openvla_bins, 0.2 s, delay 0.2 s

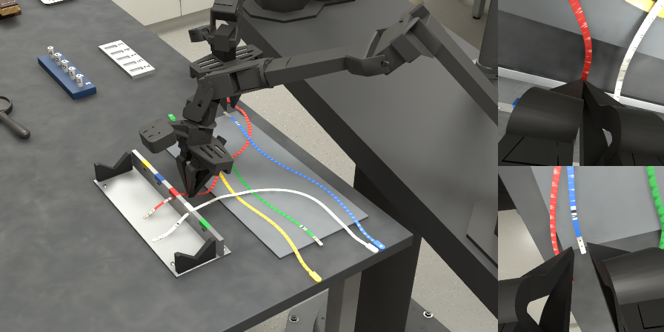R -43 -128 1578, -1 80 59, -82 33 -46, 16. L -102 45 1351, -21 86 46, 57 49 -66, 0. Camera 859, 1 -81 -59

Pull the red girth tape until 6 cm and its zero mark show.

128 128 128 128 128 128 63 122 127 124 129 129 129 0
